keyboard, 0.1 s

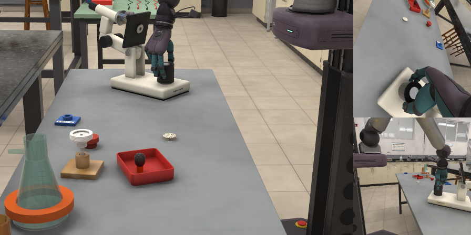R -29 445 1774, 16 95 26, -46 30 -83, 53, tips 14 11 124, 24 78 126, 6 79 125, -10 43 56, -22 42 51. Camera 529, 0 33 95, 100 -1 0

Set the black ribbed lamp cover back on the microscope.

> a1 e13 x15
